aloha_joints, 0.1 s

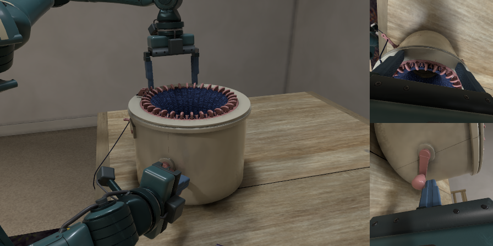R joints 46 -17 -72 58 -82 30 -143, 371 356 100, -7 97 -24, 15 25 96, 0. L joints 61 125 -68 105 109 -81 -57, 199 593 213, 6 -5 -100, 62 79 0, 110. Torso joints 336. Camera 643 -69 448, -48 78 -40, 85 52 -2
[1.061, 2.189, -1.190, 1.826, 1.908, -1.413, -0.998, 1.00, 0.804, -0.305, -1.256, 1.010, -1.423, 0.518, -2.502, 0.00, 0.336]

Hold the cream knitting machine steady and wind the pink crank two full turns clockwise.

[1.062, 2.180, -1.220, 1.822, 1.903, -1.391, -1.003, 1.00, 0.789, -0.313, -1.297, 0.975, -1.443, 0.523, -2.506, 0.00, 0.335]
